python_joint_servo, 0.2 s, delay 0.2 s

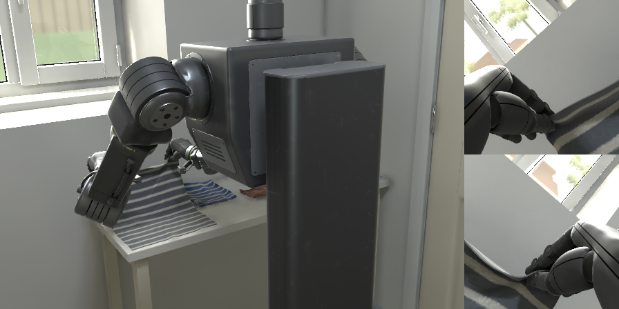R joints 39 14 -47 58 -76 -20 114, 730 -99 961, 78 13 -61, 61 11 79, 0, tips 13 34 105, 20 41 105, 4 41 106, -11 39 102, -23 40 92. L joints 35 12 -38 59 -78 -17 108, 729 115 961, 78 -11 -62, -61 9 -79, 0, tips 12 -36 105, 18 -44 106, 2 -39 106, -11 -38 102, -24 -40 92. Torso joints 826. Base. Camera -681 532 1420, 82 -50 -29, -53 -85 -3
right.servo_j([0.679, 0.251, -0.823, 1.016, -1.322, -0.357, 1.990])
right.gripper.move(0.000)
right.move_thumb(0.013, 0.034, 0.105)
right.move_index(0.020, 0.041, 0.105)
right.move_middle(0.004, 0.041, 0.106)
right.move_ring(-0.011, 0.039, 0.102)
right.move_little(-0.023, 0.040, 0.092)
left.servo_j([0.615, 0.216, -0.659, 1.037, -1.358, -0.295, 1.890])
left.gripper.move(0.000)
left.move_thumb(0.012, -0.036, 0.105)
left.move_index(0.018, -0.044, 0.106)
left.move_middle(0.002, -0.039, 0.106)
left.move_ring(-0.011, -0.038, 0.102)
left.move_little(-0.024, -0.040, 0.092)
torso.move(0.826)
base.move(0.000, 0.000, 0.000)

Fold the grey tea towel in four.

right.servo_j([0.676, 0.254, -0.821, 1.025, -1.307, -0.357, 1.974])
right.move_thumb(0.015, 0.058, 0.094)
right.move_index(0.016, 0.028, 0.099)
right.move_middle(0.004, 0.033, 0.102)
right.move_ring(-0.011, 0.038, 0.102)
left.servo_j([0.612, 0.219, -0.657, 1.047, -1.337, -0.295, 1.868])
left.move_thumb(0.015, -0.062, 0.094)
left.move_index(0.016, -0.028, 0.099)
left.move_middle(0.004, -0.032, 0.102)
left.move_little(-0.023, -0.040, 0.092)
